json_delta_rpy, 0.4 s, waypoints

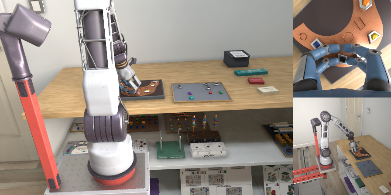R 713 -53 27, 26 -18 -95, -61 -80 -1, 2, tips 18 -11 128, 18 7 128, -18 17 129, -18 -16 129. Base. Camera -352 -149 518, 89 2 -45, -1 -100 -5

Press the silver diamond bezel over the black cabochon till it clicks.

{"arm": {"position": {"x": -0.8, "y": 0.2, "z": 3.5}, "rotation": {"roll": -0.2, "pitch": 0.1, "yaw": -0.1}, "grip": 0.00, "thumb": {"thumb_x": 0.0, "thumb_y": 0.4, "thumb_z": -0.1}, "index": {"index_x": 0.0, "index_y": -0.8, "index_z": -0.9}, "middle": {"middle_x": 0.0, "middle_y": -9.8, "middle_z": -2.4}, "ring": {"ring_x": 0.0, "ring_y": 9.0, "ring_z": -2.4}}, "base": {"forward": 0.0, "left": 0.2, "turn_left": 0.0}}
